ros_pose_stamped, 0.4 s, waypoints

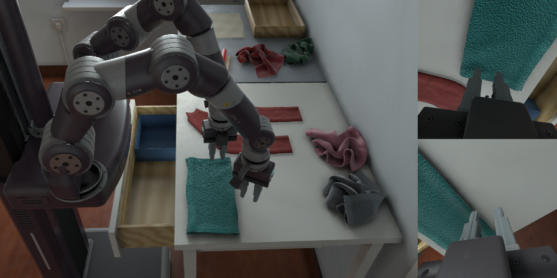R 480 -135 208, 1 3 -100, 89 -45 0, 26. L 401 29 195, -3 0 -100, -99 -12 3, 22. Base. Camera 316 -795 1015, 5 74 -67, 100 -5 2
right_pose: {position: {x: 0.4796, y: -0.1346, z: 0.2081}, orientation: {x: -0.852, y: -0.523, z: -0.011, w: 0.008}}
right_gripper: {position: 0.0257}
left_pose: {position: {x: 0.4011, y: 0.0293, z: 0.1953}, orientation: {x: 0.749, y: -0.663, z: -0.013, w: 0.011}}
left_gripper: {position: 0.0215}
base: {forward: 0.0000, left: 0.0000, turn_left: 0.000}

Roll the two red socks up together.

right_pose: {position: {x: 0.5254, y: -0.1078, z: 0.2122}, orientation: {x: -0.913, y: -0.406, z: -0.026, w: 0.006}}
right_gripper: {position: 0.0316}
left_pose: {position: {x: 0.4045, y: 0.0447, z: 0.1983}, orientation: {x: 0.783, y: -0.621, z: -0.010, w: 0.008}}
left_gripper: {position: 0.0265}
base: {forward: -0.0002, left: 0.0000, turn_left: 0.000}
